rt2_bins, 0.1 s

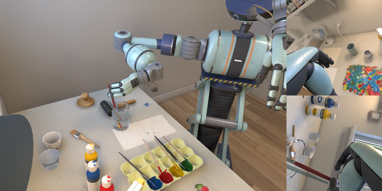R 401 -536 190, -5 -92 -38, 99 -9 9, 9, tips 17 30 106, 18 65 107, 7 43 74, -10 40 66. L 609 -46 417, 0 0 -100, -100 0 0, 96, tips 15 12 123, 21 -106 124, 4 -106 125, -13 -107 122. Camera 1110 -271 680, -82 -14 -56, -21 98 7

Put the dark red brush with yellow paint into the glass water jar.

0 132 139 135 133 129 128 194 127 126 128 128 130 128 128 128 128 128 128 128 128 128 128 128 128 128 0 128 128 128 128 128 128 128 128 128 128 128 128
